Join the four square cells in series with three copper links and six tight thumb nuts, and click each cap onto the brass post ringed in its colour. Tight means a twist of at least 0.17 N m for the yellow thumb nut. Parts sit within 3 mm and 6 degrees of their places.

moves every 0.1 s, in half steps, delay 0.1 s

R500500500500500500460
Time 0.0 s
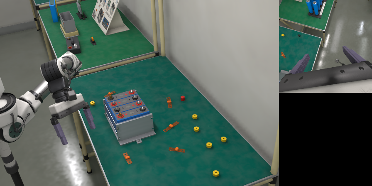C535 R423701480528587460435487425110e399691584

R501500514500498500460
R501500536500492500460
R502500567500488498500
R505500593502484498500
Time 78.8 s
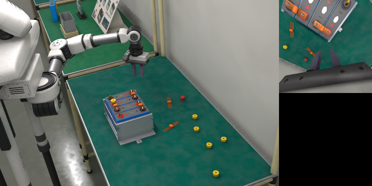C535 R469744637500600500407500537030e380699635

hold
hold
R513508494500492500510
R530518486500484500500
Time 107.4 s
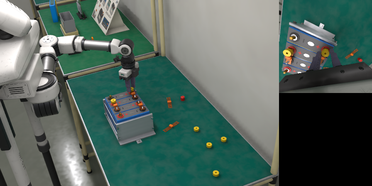C535 R459755627500600500545500589030e369693634

R500500500500496500500
R500500500500500500483
hold
hold
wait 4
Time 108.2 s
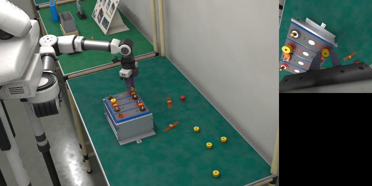C535 R459755627500600500542500591030e369692634

hold
hold
hold
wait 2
R502500500500546500500
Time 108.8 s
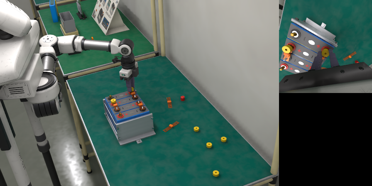C535 R459755627500600500542500591023e369692634

R502500500500592500500
R502500500500608500500
R502500500500610500500e499522504
R502500500500610498500
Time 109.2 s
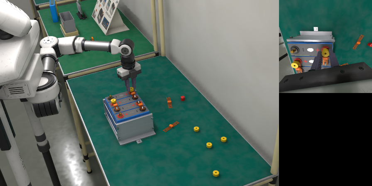C535 R459755627500600500587500549023e369695634

R502500500498612498500
R502500500498612498500
R502500500500610498500
R502500500500610498500
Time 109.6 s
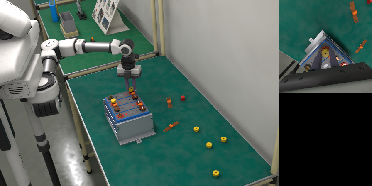C535 R459755627500600500595500468023e369699635

R502500500500610498500e498520502
R502500500500610498500
R502500500498610498500
R502500500498610498500
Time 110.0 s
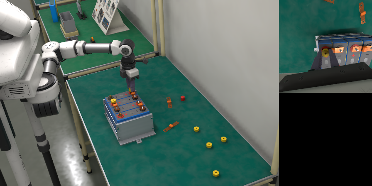C535 R459755627499600501541501409023e370702635

R502500500498610498500
R502500500498610498500
R502500500498610498500
R502500500498610498500
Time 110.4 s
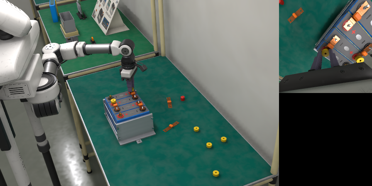C535 R459755627499600501461501408023e370704636

R502500500498610498500e502520502
R502500500498610500500
R502500500498610500500
R502500500498610500500
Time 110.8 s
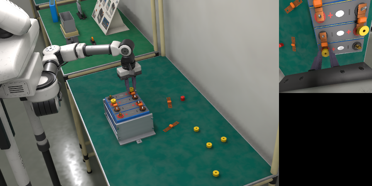C535 R459756627500600501403500476023e370707636

R502500500498610500500
R502500500498610500500
R502500500500610498500e500514500
R502500500500610498500
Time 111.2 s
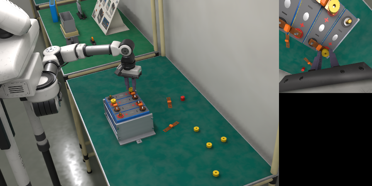C535 R459756627500600500411499546023e370708636

R502500500498610498500
R502500500498610498500
R502500500500602498510
R502500500500564498507
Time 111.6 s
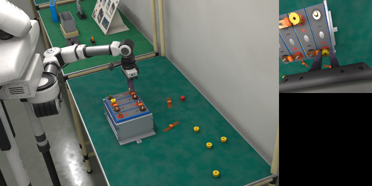C535 R459756627500600501472499596023e370710636

R502500500498524498500
hold
hold
R500502500500498500500
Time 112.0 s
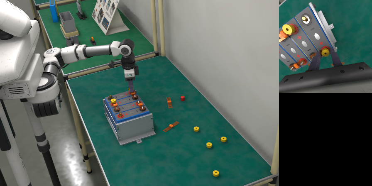C535 R459756627500600500492500600031e370710636

R500500500500492500500
R500500500500454500500
R500500500500412500500
R500500500500394502500e498498500
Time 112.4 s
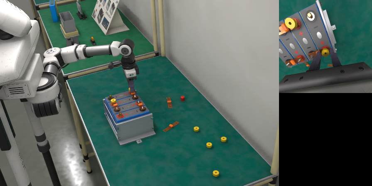C535 R459756627500600500468500595030e370710636

R500500500500392502500
R500500500502390500500
R500500500502390500500
R498500500500390500500
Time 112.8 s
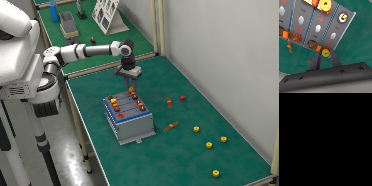C535 R459756627500600501405500532030e370708636

R500500500500390500500e500496500
R500500500500390500500
R500500500500390500500
R500500500500390500500
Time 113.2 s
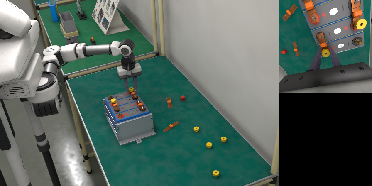C535 R459756627500600501408500462030e370707636

R500500500500390500500
R500500500500390502500
R500500500500390500500e502498500
R500500500500390500500
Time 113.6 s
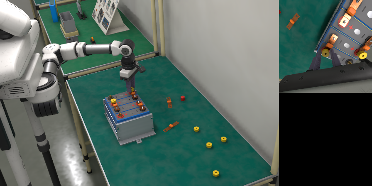C535 R459756627499600500465500406030e370705636

R500500500500390500500
R500500500500390500500
R500500500500390500500
R498500500500390502500
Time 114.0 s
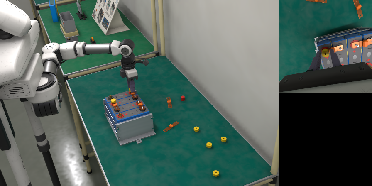C535 R459756627500600500545500411030e369703636

R500500500500390502500
R500500500500390500500
R500500500502390500500
R500500500500390502500e500488498
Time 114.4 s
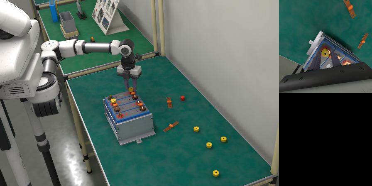C535 R459756627500600500596500473030e369700635

R500500500500392502500
R500500500500390502500
R500498500500390500500
R500500500500390500500e500486498
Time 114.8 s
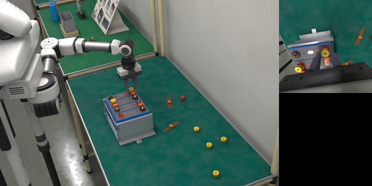C535 R459756627500600500586500552030e369696635

R500500500500398502500
R500500500500436500500
hold
R500500500500496500500
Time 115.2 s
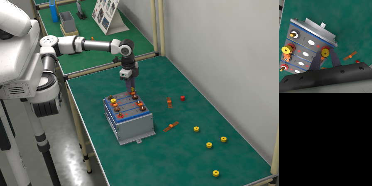C535 R459756627500600500542500591030e369693634

R502500500500500500483
R500500500
hold
hold
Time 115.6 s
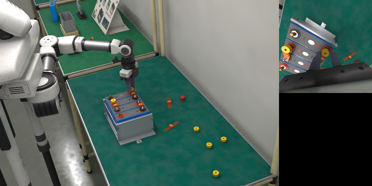C535 R459756627500600500542500591026e369693634

hold
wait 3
R500500500500542500500
R500500500500586500500
R500500500500602500500
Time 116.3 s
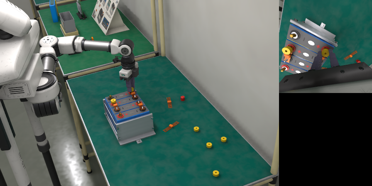C535 R459756627500600500552500585023e369694634

R500500500500602500500e501522504
R500500500500604498500
R500500500500604498500
R502500500500602498500
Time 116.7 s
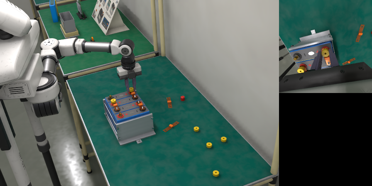C535 R459756627500600500597500525023e369698635

R502500500500602498500
R502500500500604498500
R502500500498604498500
R502500500498602498500e500520502
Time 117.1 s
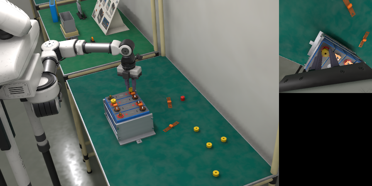C535 R459756627499600500587501450023e369700635

R502500500498602498500
R502500500498604498500
R502500500498604498500
R502500500498602498500
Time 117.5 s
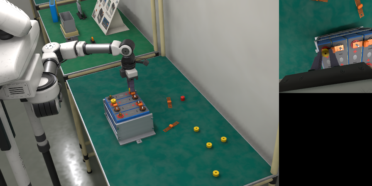C535 R459756627499600500527501404023e370703636

R502500500498602498500
R502500500498604498500
R502500500498604498500
R502500500498602498500
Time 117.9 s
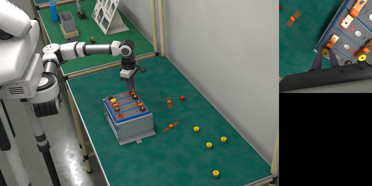C535 R459756627499600501453501412023e370705636

R502500500498602498500e498518500
R502500500498604500500
R502500500498604500500
R502500500498604500500
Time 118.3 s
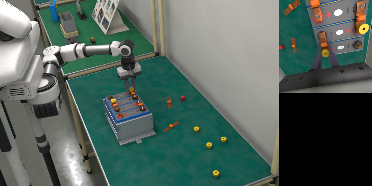C535 R459756627500600501405500470023e370708636

R502500500498602500500
R502500500500594498500
R502500500500584498500
R502500500500572500500
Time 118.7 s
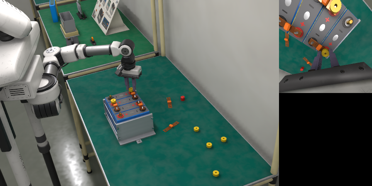C535 R459756627500600500409500541024e370709636

R502500500500558500500
R502500498500542500500
R500500498500528500500
R500500498500516500500
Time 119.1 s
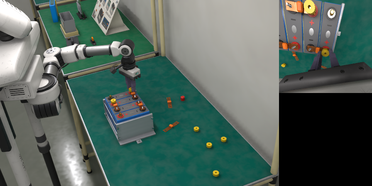C535 R459756627500600501434499575024e370710636

hold
hold
R502500500498514500500
R502500500498522498500
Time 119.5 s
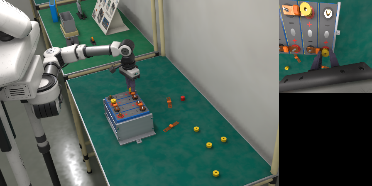C535 R459756627500600501438499579023e370710636

R502500500500524498500
R500500498500520500500
R500500498500514500500
hold
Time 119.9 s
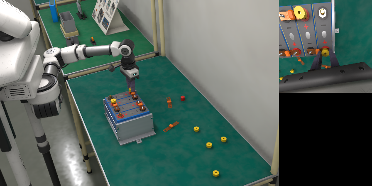C535 R459756627500600500451500587024e370710636

hold
R500500500500500500510
R500500500500500500506
hold
hold
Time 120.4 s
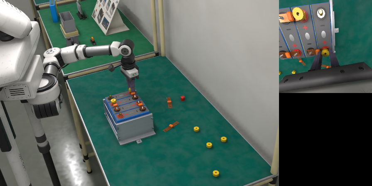C535 R459756627500600500453500588026e370710636

hold
R500500500
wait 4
R500490500
R502480500500498500510
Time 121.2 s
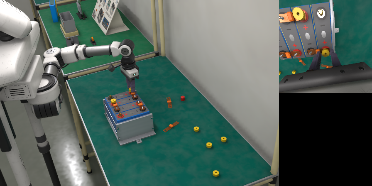C535 R459756627500600500453500588030e370710636

R509474494500490500500
R518474489500478500500
R529478482500468500500
R541484478500464500500
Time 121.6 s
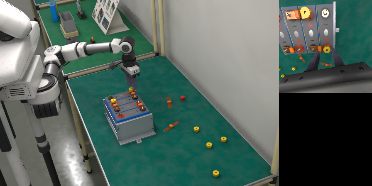C535 R461751626500600500446500584040e372707636

R550492471500462500500
R555500468500462500500
R557510467500462500500
R557516467500462500500
